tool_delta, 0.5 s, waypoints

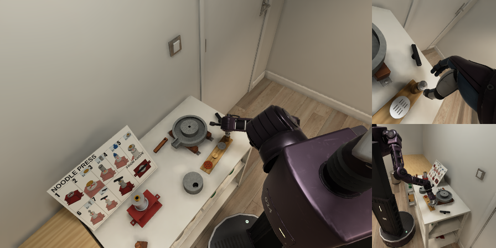R 162 984 682, 0 100 0, 40 0 91, 42, tips 13 12 104, 20 66 105, 5 67 105, -8 34 56, -18 33 50. Base. Camera 1097, -5 80 59, 100 7 0

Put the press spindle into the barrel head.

R499499530t500500500i500500500r499500500l500500501 B500500500
